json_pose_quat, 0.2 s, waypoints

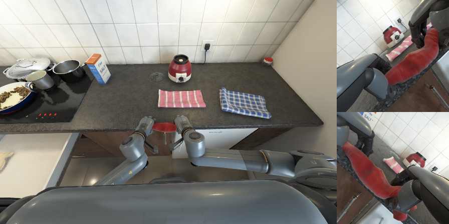R 424 -63 910, 31 7 -95, 93 18 31, 16, tips 17 35 121, 25 66 124, 6 69 124, -14 66 121. L 427 79 909, 37 -9 -93, -90 21 -38, 17, tips 17 -33 122, 25 -64 124, 6 -68 124, -14 -65 121. Base. Head -2 55. Camera 121 -2 1490, 57 -2 -82, -3 -100 0
{"right": {"position": [0.424, -0.063, 0.910], "rotation": [0.099, 0.629, 0.761, 0.124], "gripper": 0.016, "thumb": [0.017, 0.035, 0.121], "index": [0.025, 0.066, 0.124], "middle": [0.006, 0.069, 0.124], "ring": [-0.014, 0.066, 0.121]}, "left": {"position": [0.427, 0.079, 0.909], "rotation": [0.119, -0.609, 0.769, -0.152], "gripper": 0.017, "thumb": [0.017, -0.033, 0.122], "index": [0.025, -0.064, 0.124], "middle": [0.006, -0.068, 0.124], "ring": [-0.014, -0.065, 0.121]}, "base": [0.000, 0.000, 0.000], "head": [-0.033, 0.961]}

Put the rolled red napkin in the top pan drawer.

{"right": {"position": [0.425, -0.063, 0.910], "rotation": [0.098, 0.629, 0.761, 0.124], "gripper": 0.000, "thumb": [0.018, 0.039, 0.121], "index": [0.025, 0.062, 0.123], "middle": [0.006, 0.066, 0.123], "ring": [-0.014, 0.065, 0.121]}, "left": {"position": [0.428, 0.079, 0.909], "gripper": 0.000, "thumb": [0.018, -0.040, 0.121], "index": [0.025, -0.059, 0.123], "middle": [0.006, -0.065, 0.124], "ring": [-0.014, -0.063, 0.121]}}
